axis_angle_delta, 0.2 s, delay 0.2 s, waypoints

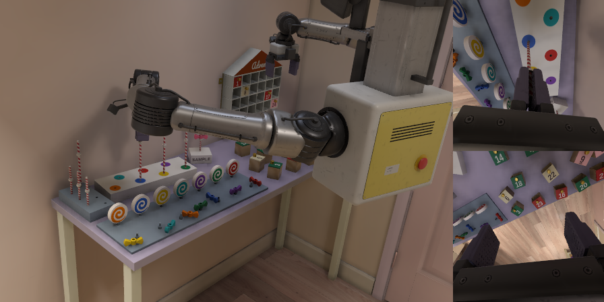R 544 -59 348, 0 0 -100, 0 -100 0, 94. L 497 491 193, 1 7 -100, 99 -13 0, 5. Base. Camera -780 969 764, 78 -48 -41, -50 -86 7

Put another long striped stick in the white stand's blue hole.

right position: -0.1 0.0 0.0
left position: 0.1 0.0 -1.1; gripper: 0.6
base: 0.0 0.0 0.0
